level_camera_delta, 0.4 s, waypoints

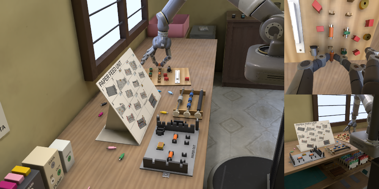R 74 622 1602, -13 99 1, -99 -13 9, 8, tips 0 -17 176, 30 107 170, 0 15 178, -30 107 170. Base. Camera 686, -3 46 89, 100 6 0

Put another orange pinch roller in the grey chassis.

R500496500500500500492t500509496i500490505m500486494r500491505 B500500500
